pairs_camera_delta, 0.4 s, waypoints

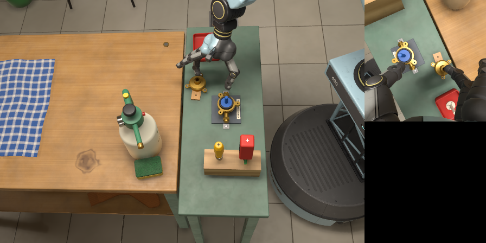R 110 -159 1398, -12 70 70, -86 -43 29, 100, tips 0 -63 176, 30 124 157, 0 60 178, -30 125 157. Camera 1315, -9 -44 -89

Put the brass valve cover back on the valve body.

position x=-51 y=-38 z=+76 rotation rx=+11.2 ry=-0.5 rz=-14.3 grip=+3 thumb thumb_x=+0 thumb_y=-1 thumb_z=+0 index index_x=+0 index_y=-1 index_z=+0 middle middle_x=+0 middle_y=+2 middle_z=+0 ring ring_x=+0 ring_y=+1 ring_z=+0
